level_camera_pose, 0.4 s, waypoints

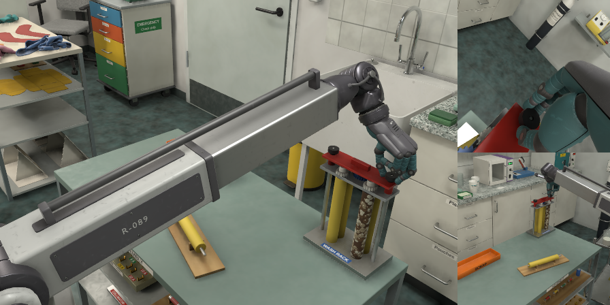R 380 544 879, 0 100 0, 78 0 -62, 21, tips 16 28 122, 24 64 123, 7 65 123, -9 31 78, -18 32 70. Base. Camera 818, 1 49 87, 100 -2 0
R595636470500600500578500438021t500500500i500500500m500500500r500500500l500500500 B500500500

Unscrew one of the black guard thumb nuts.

R595636470500600500599499516004t501518494i499492498m499492497r500498494l502499494
